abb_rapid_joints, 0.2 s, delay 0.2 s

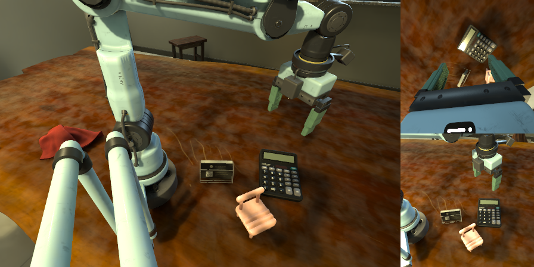R joints 15 2 100 6 87 153, 359 -72 205, 8 9 -99, 21 -98 -7, 94. Camera 28 -360 476, 25 72 -65, 94 -33 0
MoveAbsJ [14.9,1.7,99.7,6.2,86.8,153.1], vmax, fine, tool0;
g_MoveTo 94.0;

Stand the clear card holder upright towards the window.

MoveAbsJ [12.1,-6.2,102.6,3.0,83.7,129.4], vmax, fine, tool0;
